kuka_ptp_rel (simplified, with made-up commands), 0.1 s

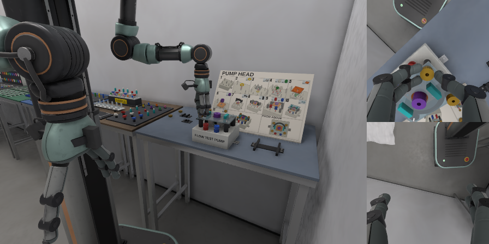R joints -44 19 125 13 -80 -79, 182 -290 137, 0 0 -100, 0 100 0, 126, tips 0 -75 146, 12 74 147, -12 74 147. L joints -21 5 111 5 -90 -59, 300 258 122, 0 0 -100, -49 87 0, 19, tips 0 19 144, 12 -17 145, -12 -17 145. Torso joints 945. Base. Camera 412 -512 374, -22 91 -35, 97 23 -2

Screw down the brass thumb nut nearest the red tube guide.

L: PTP_REL {A1 -0.03, A2 -0.06, A3 0.03, A4 -0.04, A5 0.00, A6 12.10}
L: GRIP(18.7)
L: SET_thumb({thumb_x 0.0, thumb_y 1.7, thumb_z 0.2})
L: SET_index({index_x 0.0, index_y -2.1, index_z -0.1})
